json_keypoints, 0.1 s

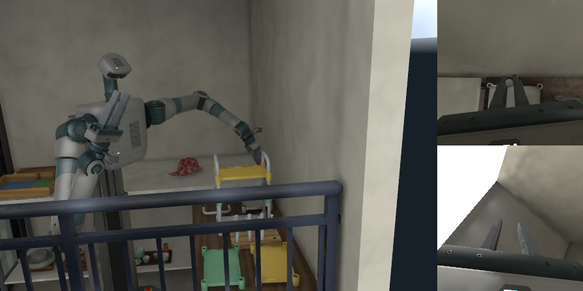R 476 -302 804, 36 34 87, -22 94 -27, 40. L 428 751 243, 35 38 -86, 74 -67 0, 15. Base. Camera 1460 -1135 972, -56 78 -27, 82 57 -5
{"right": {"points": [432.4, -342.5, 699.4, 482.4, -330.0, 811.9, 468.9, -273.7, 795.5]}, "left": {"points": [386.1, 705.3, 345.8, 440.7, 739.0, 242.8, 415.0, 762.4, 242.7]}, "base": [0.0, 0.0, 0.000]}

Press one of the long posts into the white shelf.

{"right": {"points": [432.4, -342.4, 699.2, 482.2, -330.0, 811.8, 468.8, -273.7, 795.4]}, "left": {"points": [344.7, 764.7, 318.2, 393.9, 803.0, 215.2, 379.2, 816.6, 215.2]}, "base": [0.0, -0.3, 0.000]}
